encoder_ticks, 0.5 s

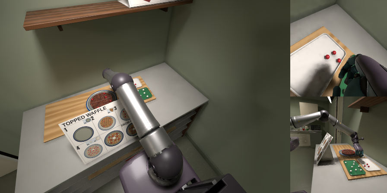R joints -3 74 -2 44 -38 67 106, 729 -90 68, 0 0 -100, 5 -100 0, 9, tips 18 29 106, 18 64 108, 6 43 74, -10 40 66, -21 38 59. Torso joints 746. Base. Camera 11 116 808, 56 -32 -76, -49 -87 0
2019,2887,2027,2546,1610,2813,3256,9,18,29,106,18,64,108,6,43,74,-10,40,66,-21,38,59,746,0,0,2048

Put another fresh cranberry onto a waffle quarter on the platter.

2106,2963,2007,2442,1632,2815,3214,9,18,29,106,17,64,108,6,44,74,-10,40,66,-20,39,58,746,0,0,2048
